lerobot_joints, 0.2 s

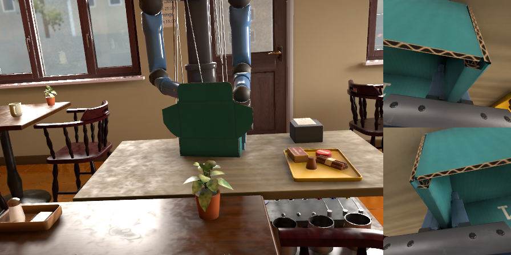R joints -31 -4 93 -17 -70 46, 450 -62 35, 42 -7 -91, 20 98 1, 18. L joints -5 -3 90 3 -62 -7, 500 170 24, 41 -8 -91, 20 98 1, 13. Torso joints 743. Base. Camera 1863 86 484, -96 -8 -26, -6 100 -7
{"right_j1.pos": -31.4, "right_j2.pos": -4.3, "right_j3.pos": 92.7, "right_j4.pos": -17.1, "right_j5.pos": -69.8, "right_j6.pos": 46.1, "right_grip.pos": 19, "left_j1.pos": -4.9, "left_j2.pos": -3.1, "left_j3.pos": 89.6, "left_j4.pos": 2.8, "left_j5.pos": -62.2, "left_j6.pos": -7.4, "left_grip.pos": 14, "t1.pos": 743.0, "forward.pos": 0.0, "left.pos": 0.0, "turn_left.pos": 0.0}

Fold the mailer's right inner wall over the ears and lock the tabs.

{"right_j1.pos": -32.7, "right_j2.pos": -2.8, "right_j3.pos": 90.0, "right_j4.pos": -20.1, "right_j5.pos": -72.0, "right_j6.pos": 46.9, "right_grip.pos": 13, "left_j1.pos": -4.9, "left_j2.pos": -2.9, "left_j3.pos": 89.1, "left_j4.pos": 2.7, "left_j5.pos": -62.3, "left_j6.pos": -7.5, "left_grip.pos": 11, "t1.pos": 742.3, "forward.pos": 0.0, "left.pos": 0.0, "turn_left.pos": 0.0}
